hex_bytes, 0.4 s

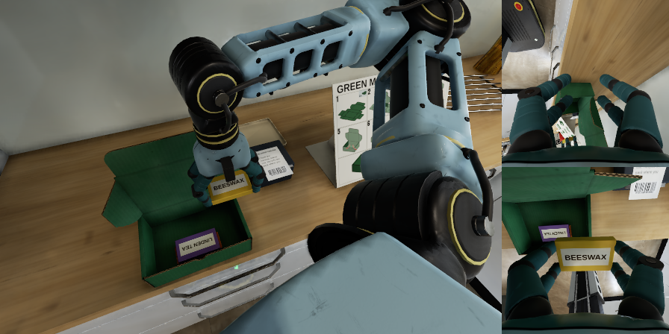R -40 347 245, 4 100 5, 95 -5 31, 74, tips 19 -45 131, 19 46 131, -19 46 131, -19 -45 131. L -411 398 37, 21 85 49, -66 -25 71, 39, tips 18 28 131, 19 -27 131, -19 -27 131, -19 27 131. Base. Head -44 50. Camera 568, 0 77 64, 100 0 0

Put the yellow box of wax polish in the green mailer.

79E49FBB586184B7D377580080080080080080080080080080080080080A8027FF800800800A67800800800800800800800800800800800800800800800800800
